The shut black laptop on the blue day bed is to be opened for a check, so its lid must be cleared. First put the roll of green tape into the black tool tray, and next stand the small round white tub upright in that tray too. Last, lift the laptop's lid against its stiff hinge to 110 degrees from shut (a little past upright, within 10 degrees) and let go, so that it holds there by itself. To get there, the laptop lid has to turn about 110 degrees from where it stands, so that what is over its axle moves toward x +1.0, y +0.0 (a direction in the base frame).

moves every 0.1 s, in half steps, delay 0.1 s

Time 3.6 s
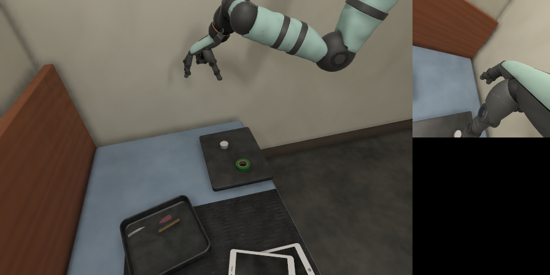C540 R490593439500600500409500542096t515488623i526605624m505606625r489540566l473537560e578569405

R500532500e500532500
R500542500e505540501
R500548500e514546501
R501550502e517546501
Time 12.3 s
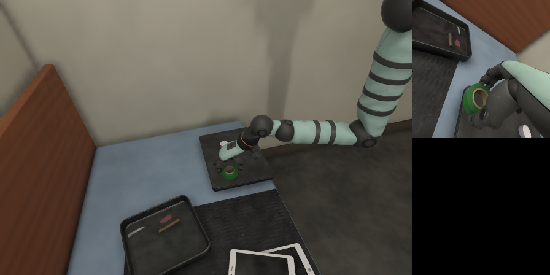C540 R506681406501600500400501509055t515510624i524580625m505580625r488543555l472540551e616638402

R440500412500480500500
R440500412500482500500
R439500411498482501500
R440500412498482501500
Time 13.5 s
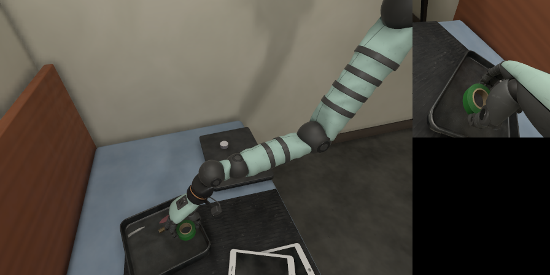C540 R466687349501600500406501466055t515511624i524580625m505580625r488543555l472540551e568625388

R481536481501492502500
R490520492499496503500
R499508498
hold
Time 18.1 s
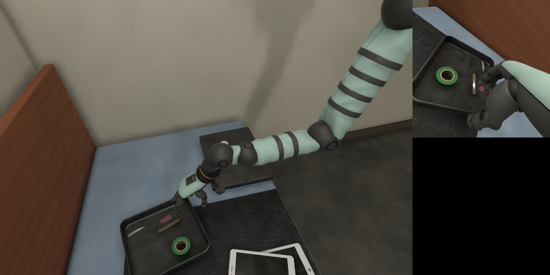C540 R474681374499600500401499488060t515510624i524585626m505585625r489540566l473538559e582632395

R531500598500518500500
R533502597502516499500
R532502595502516499500
R530500596500518500500
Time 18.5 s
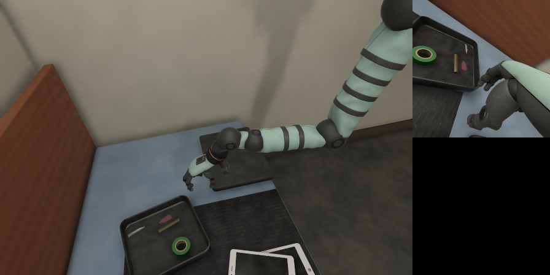C540 R482681398500600500400500503060t515509624i524585626m505584625r489540566l473538559e593636402

R531500598500518500500
R533502597500518500500
R532502595502518499500
R530500596502518499500
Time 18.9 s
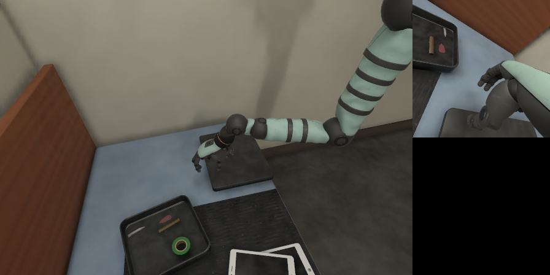C540 R489682419500600499401500517060t515509624i524585626m505584625r489540566l473538559e598637405

R530500596500518500500
R533500597500518500500
R533500597502516499500
R532502595502516499500
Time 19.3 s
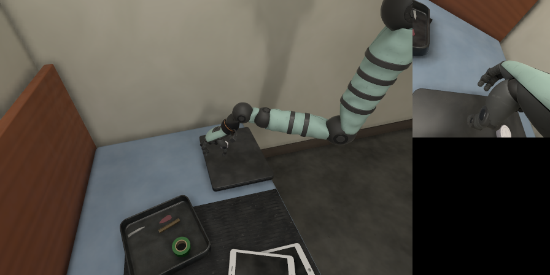C540 R495681438500600499404500529060t515509624i524585626m505584625r489540566l473538559e600637407

R531506594500518500500
R528514581500516500500
R524520567500512500500
R519522551500510500500
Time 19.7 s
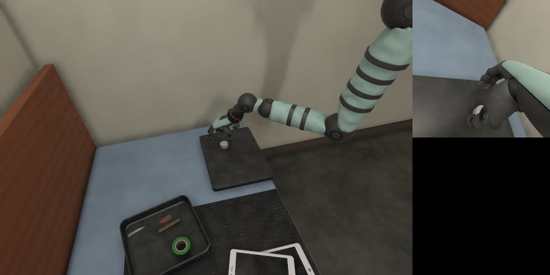C540 R502683458500600499408500540060t515509624i524585626m505584625r489540566l473538559e600637410

R513518537502508499500
R507512519
R501504506501502502500
R500500500
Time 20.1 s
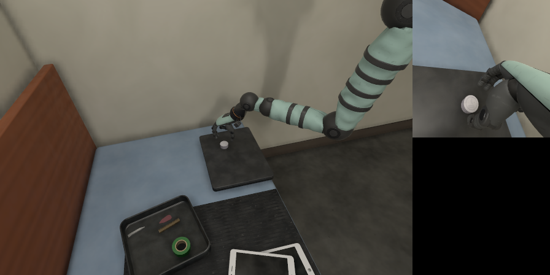C540 R505687466500600500411500545060t515509624i524585626m505584625r489540566l473538559e600636412

hold
R499502498
R499514498
R500528500
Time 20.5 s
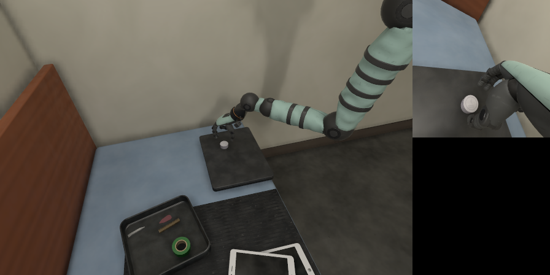C540 R505687466499600500411500546060t515509624i524585626m505584625r489540566l473538559e600636412

R500536500
R500538500
R500534500
R500526500
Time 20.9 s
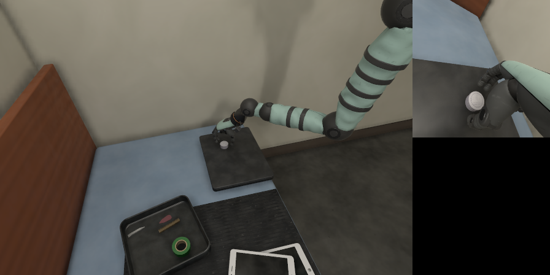C540 R505694466500600500411500546060t515509624i524585626m505584625r489540566l473538559e600636412

R500512500
R500504500
hold
Rt500504500i500497500m500497500
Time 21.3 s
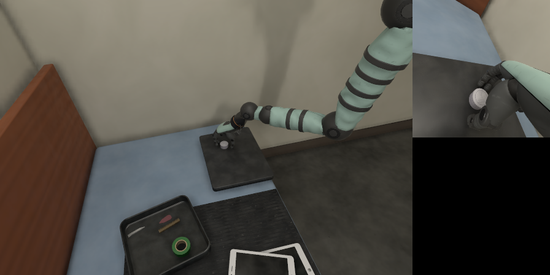C540 R505698466500600500411500546060t515509624i524585626m505584625r489540566l473538559e600636412

Rt500508500i499494500m500493500
Rt500511500i499491500m500490500
Rt500511500i499490500m500489500
Rt500510500i499489500m500489500
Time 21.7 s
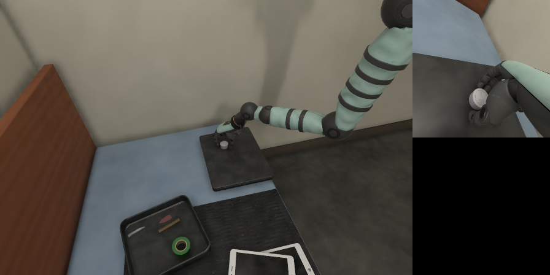C540 R505698466500600500411500546041t515519624i523576626m505574625r489540566l473538559e600636412

Rt500509500i499494500m500495500
Rt500497500i499494500m500499500
Rt500501499i500498499m500498499
Rt501506499i500496499m500496499r500500498l500500498
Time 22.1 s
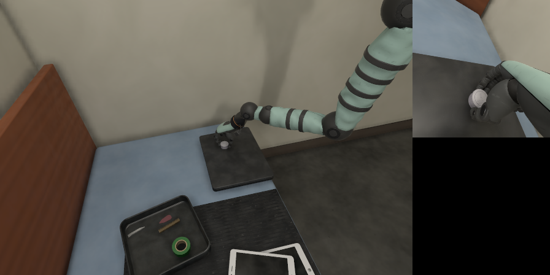C540 R505698466499600500411500546034t515520624i522569626m505570625r489540566l473538559e600636412

Rt501512498i500497499m500495499r500500497
Rt501508499m500497499l500500497
Rt500508498i500495499m500495498r500500497
Rr500500497l500500498
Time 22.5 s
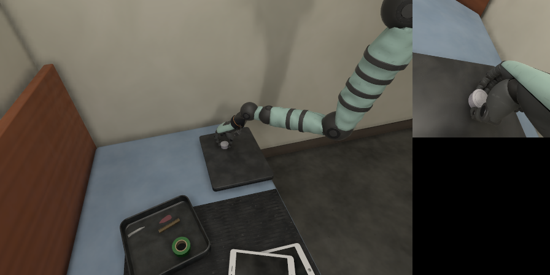C540 R505698466500600500411500546032t515523624i522569625m505569625r489540563l473538556e600636412

Rt500508499m500495499l500500498
Rt501509499r500500497l500500498
R500488500500498500500l500500498
R500470500500494500500t501510498r500501497l500501498
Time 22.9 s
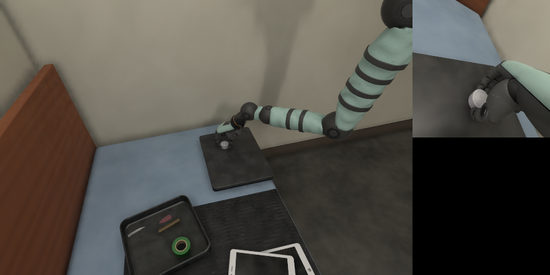C540 R505697466499600500411500545031t515522624i522569625m505569625r489540559l473538554e600636412

R497452495500492500500l500501498
R494436487500490500500m500495498r500501498l500501498
R485440464499486498500i500495499r500501498
R472458435499484498500t501511498m500494498l500501499
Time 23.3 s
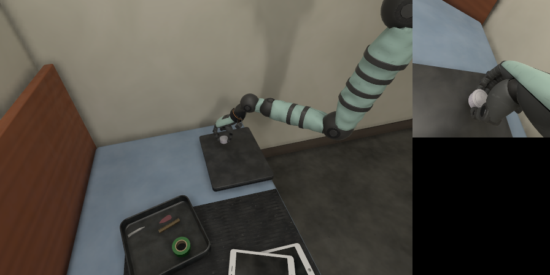C540 R504685463500600500407500538031t515523624i522569625m505568625r488542557l473539552e600636412

R463476415500482500500i500494499r500501499
R461492404500482500500l500501499
R461500404500482500500r500501500
R459500406498482501500
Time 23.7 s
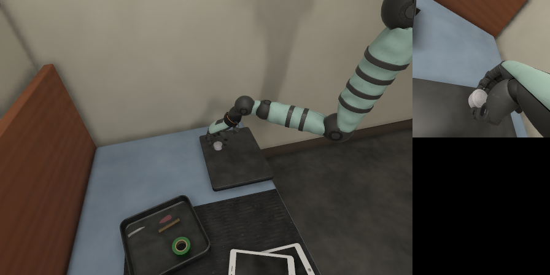C540 R496682443500600500403500525031t515523624i522569625m505568625r488543556l472540551e599636409

R459500406498482501500
R460500407500482500500
R460500407500482500500
R459500406498482501500
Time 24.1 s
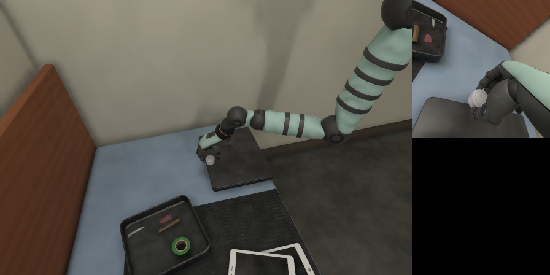C540 R488682425500600500401500513031t515523624i522569626m505568625r488543556l472540551e596636407

R459498406498482501500
R460498407500484500500
R461500404500484500500
R461500404500482500500
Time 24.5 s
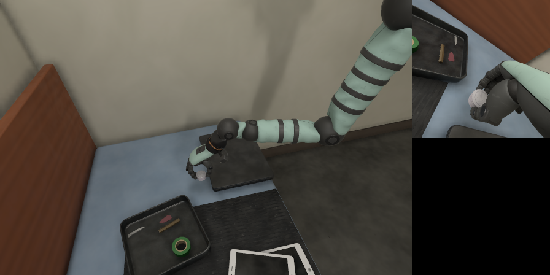C540 R478682401500600500400500498031t515523624i522569626m505568625r488543556l472540551e587634403

R460498407500482500500
R460498407498482501500
R460502407498482501500
R461510409500482500500
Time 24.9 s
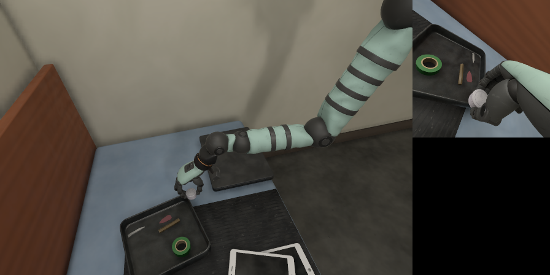C540 R470682383500600500401500486031t515523624i522569626m505568625r488543556l472540551e580632400

R465520419500484500500
R471532433498486501500
R480538451498488501500
R488536468500490500500
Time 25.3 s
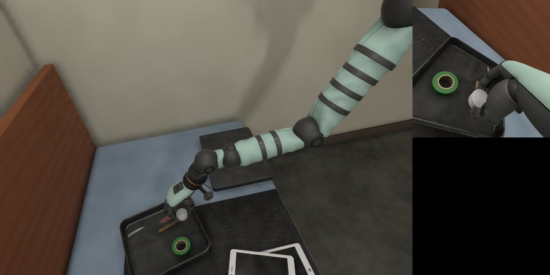C540 R462688365500600500404500474031t515523624i522569626m505568625r488543556l472540551e567625393

R492524479
R497510490
hold
hold
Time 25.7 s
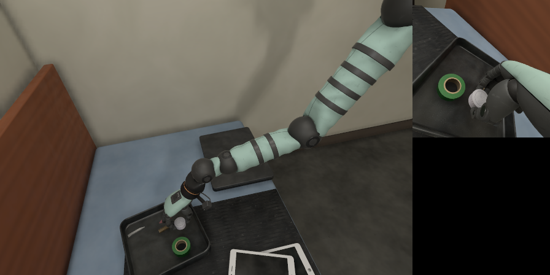C540 R461692362500600500404500471031t515523624i522569626m505568625r488543556l472540551e565624392

hold
hold
hold
R500514500
R500530500
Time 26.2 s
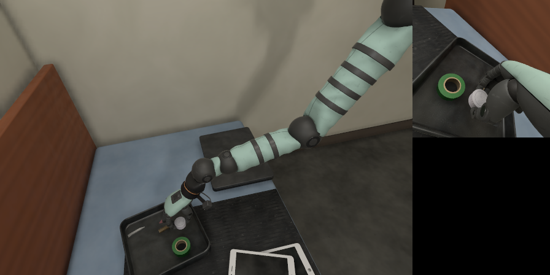C540 R461692363500600500404500471031t515523624i522569626m505568625r488543556l472540551e565624392

R500538500
R500538500
R500534500
R500526500t500509498i500496499m500496498
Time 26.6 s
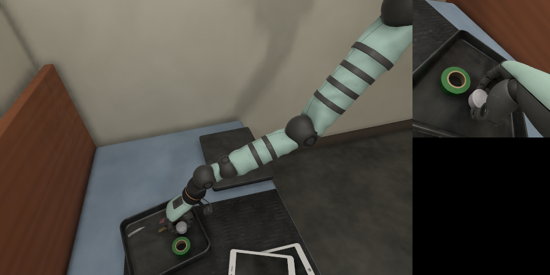C540 R461700363501600500404500471031t515523624i522569626m505568625r488543556l472540551e563622391

R500512500t500503500i500499500m500499500
R501504502t500499500i500501500m500501500
hold
Rt500499500i500501500m500501500
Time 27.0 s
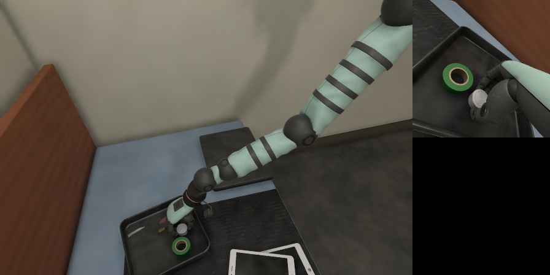C540 R461703363500600500404500471034t515521624i523570626m505570625r488543556l472540551e561621391

Ri500501500m500501500
Rt500497500i500503500m500503500
Rt500494500i501507500m500507500r500499503l500499502
Rt500492500i501509500m500509500r500498506l501498505
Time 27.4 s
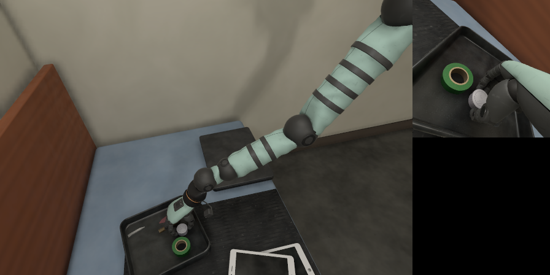C540 R461703363500600500404500471038t515519624i523572626m505572625r488543556l472540551e561621391

Rt500495500r500497507l501497506
Rr500498506l500499505
Rr500499504l500500504
Rr500500503
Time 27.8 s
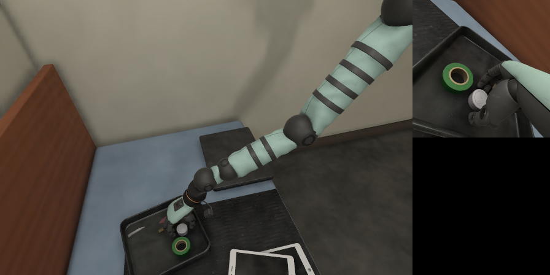C540 R461703363500600500404500471052t515513624i523580626m505580625r489540564l473537557e561621391

Rl500500502
hold
hold
R500478500
R500456500
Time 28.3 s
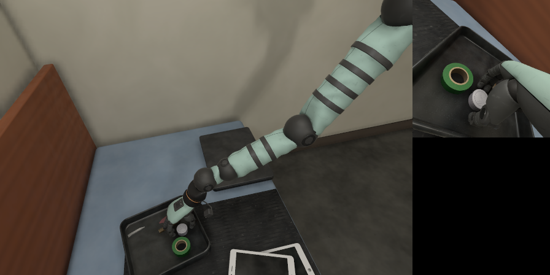C540 R461702363500600500404500471052t515513624i524580626m505580625r489540566l473537559e561621391

R504440507498500501500
R508434516497504502500
R515444528491514505500
R522458536486524511500t500499500i500501500m500502500
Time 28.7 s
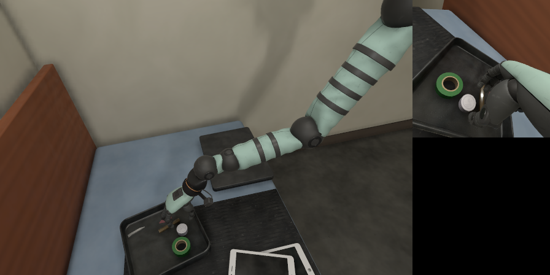C540 R462689365498600498403498474052t515513624i524580626m505580625r489540566l473537560e567625393

R526468543482530513500t500495500i500505500m500505500
R528470546482532513500t500492500i501508500m500508500
R525472546482530513500t500489500i501510500m500510500
R526478547482530513500t500489500i501511500m500511500
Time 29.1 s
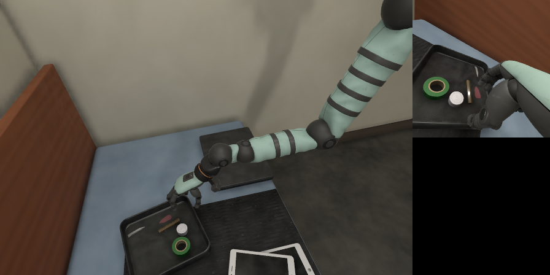C540 R467681374487598487401487497064t515507625i524587626m505586626r489540566l473538560e581632397

R527484552483530510500t500489500i501511500m500511500
R528486551484530512500t500489499m500511499
R527490552482530513500i501507499m500508499
R529496552482530513500m500505500
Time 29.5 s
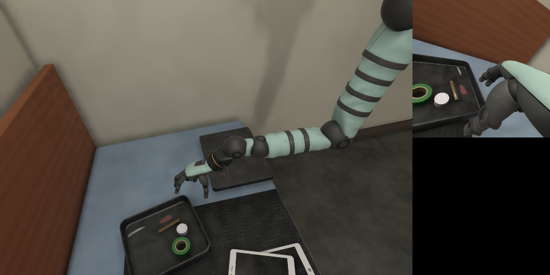C540 R473677385474594478405479522091t514493624i525599626m505600625r489540566l473537560e594636400

R529500552482530513500
R528502553482530513500i500501500
R527504552484530512500t501499500
R527504552484530512500
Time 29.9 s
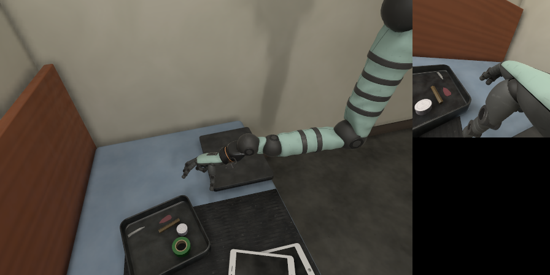C540 R479677396459587473415474546096t514491624i526603625m505604625r489540566l473538560e605638401

R529504552482530513500
R529504552482530513500
R528504551484530512500
R527504552484530512500
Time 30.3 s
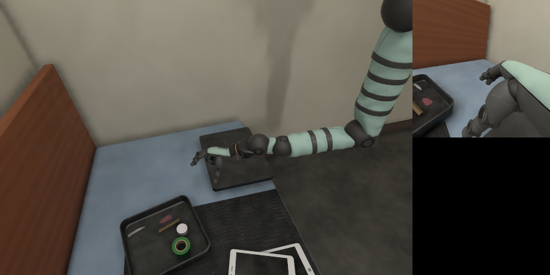C540 R485677409443578473433475570096t515490624i526603625m505604625r489540566l473538560e616638402

R527504552482530513500
R528504551482530513500
R527506549484530512500
R526506550484532512500
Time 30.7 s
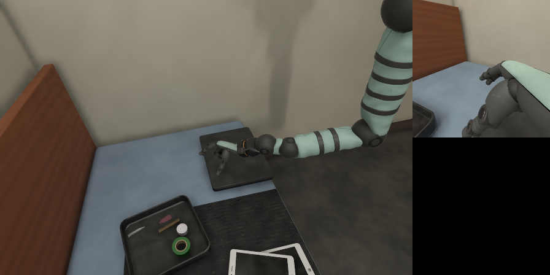C540 R491678421430568478453480586096t515490624i526603625m505604625r489540566l473538560e621638402

R526504550482532513500
R527504549482530513500
R528504551484530512500
R526504550484530512500
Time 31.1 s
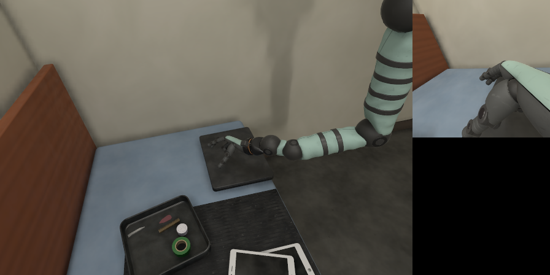C540 R496678431421560486473487596096t515490624i526603625m505604625r489540566l473537560e623637402

R522504545483528510500
R521502539485524509500
R517502532489520509500
R512502523492514507500
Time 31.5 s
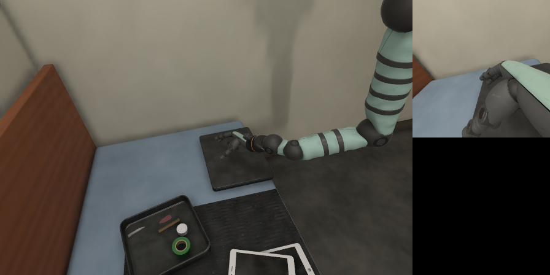C540 R501679441415552495493498600096t515490624i526603625m505604625r489540566l473538560e624637402

R505500511497508502500
R502500503
R500500500500500500500
hold
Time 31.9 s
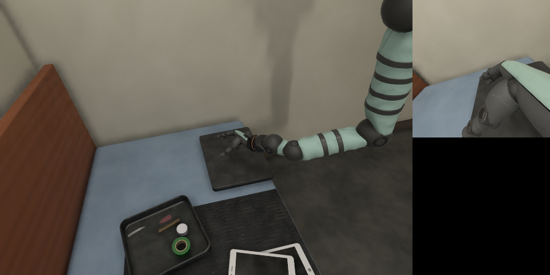C540 R502679443414550499499500600096t515490624i526603625m505604625r489540566l473537560e624637402

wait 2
Rr500500501
Rt500499500i500501500m500501500r500498513l500498505
Rt500498500i500502500m500502500r500511539l500501527
Rt500498499i500502499m500502500r497547553l496525546
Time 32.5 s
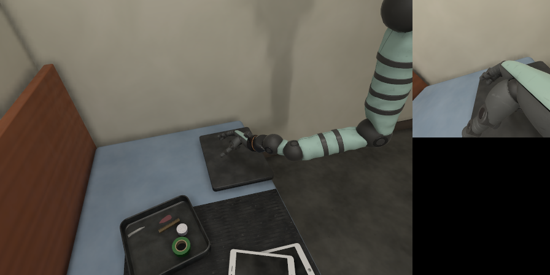C540 R502679443413550498498500600096t515490624i526604625m505604625r489538574l473536563e624637402

Rm500502500r495564540l489557539
Rr496548516l488559517
Rt500499500r498525501
Rr499511498l496516494
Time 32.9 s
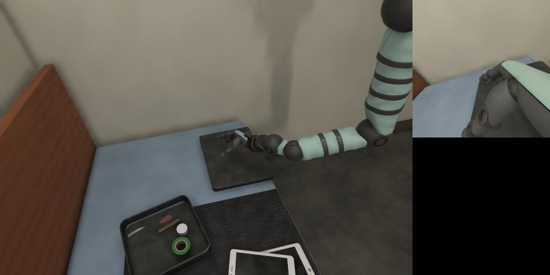C540 R502679443413550498498500600096t515488623i525601626m505606625r485596623l464585609e624637402

Rl498507497
hold
B496497500
B486491500
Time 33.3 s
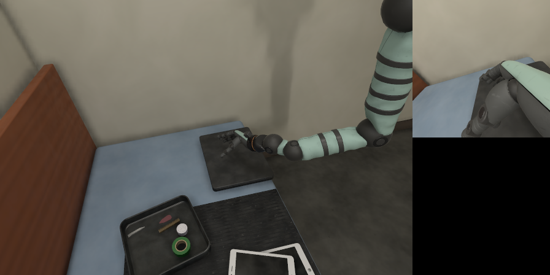C540 R502679443413550498498500600096t515488623i525601626m505606625r484607621l460602603e625637402

B474484500
B464478500
B456473499
B451470499
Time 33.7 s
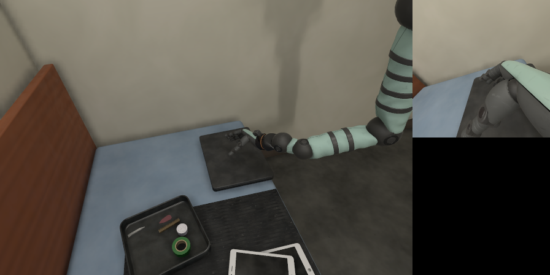C540 R513679445413550498498500600096t515488623i525601626m505606625r484607621l460602603e636637403

B449468499
B449468500
B451469500
B457473500
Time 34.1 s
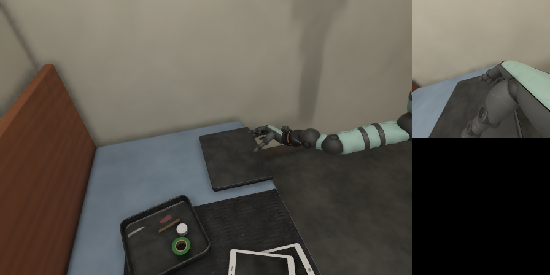C540 R543679448414550499498500600096t515488623i525601626m505606625r484607621l460602603e668637407

B465478499
B474484499
B485491500
hold
